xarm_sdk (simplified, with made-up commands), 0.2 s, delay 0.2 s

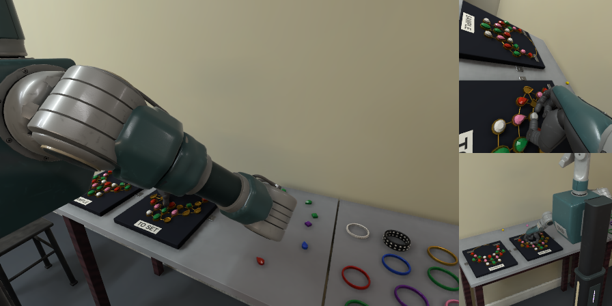R 395 81 23, 1 0 -100, 71 71 1, 6, tips 18 31 107, 19 60 108, 7 44 66, -10 42 59, -21 41 53. Base. Camera -107 -435 491, 82 43 -39, 45 -89 -3
arm.set_servo_cartesian([395.1, 80.9, 23.4, 179.6, 0.3, 134.9])
arm.set_gripper_position(55)
arm.move_thumb(17.9, 30.8, 106.6)
arm.move_index(18.7, 60.0, 107.9)
arm.move_middle(6.7, 44.0, 65.8)
arm.move_ring(-10.0, 42.1, 58.5)
arm.move_little(-21.3, 40.8, 53.1)
base.move(0.0, 0.0, 0.0)

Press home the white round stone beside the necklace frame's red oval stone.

arm.set_servo_cartesian([395.5, 81.4, 30.3, 179.2, 0.0, 134.9])
arm.set_gripper_position(137)
arm.move_thumb(16.9, 25.8, 106.5)
arm.move_index(17.7, 68.0, 107.9)
arm.move_middle(6.7, 43.9, 72.8)
arm.move_ring(-9.9, 39.5, 63.2)
arm.move_little(-21.3, 39.9, 57.1)
base.move(0.0, 0.1, 0.0)
